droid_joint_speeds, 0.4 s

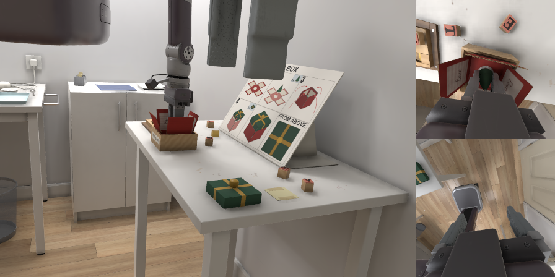R joints 33 3 24 132 0 21 -33, 262 -319 303, 0 0 -100, 0 -100 0, 94. L joints 37 58 27 91 -3 5 -22, 340 399 57, -1 0 -100, 20 -98 0, 29. Torso joints 860. Base. Camera 157 -604 313, 27 93 -27, 96 -26 8

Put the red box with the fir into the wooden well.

[0.00, 0.00, 0.00, 0.00, 0.00, 0.00, -0.01, 0.00, 0.00, 0.19, 0.01, -0.16, -0.03, -0.04, 0.03, 0.74, 0.000, 0.000, 0.000, 0.000]
